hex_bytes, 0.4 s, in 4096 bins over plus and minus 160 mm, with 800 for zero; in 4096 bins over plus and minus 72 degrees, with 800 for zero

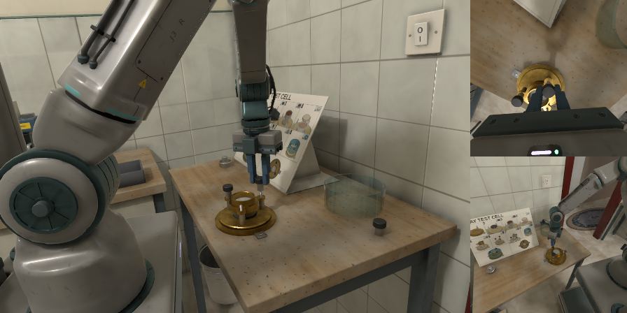R 36 273 680, 0 100 0, 86 0 -51, 24. Base. Camera 372, -3 30 96, 100 9 0

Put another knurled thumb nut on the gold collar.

801800843800800800DAE800800800
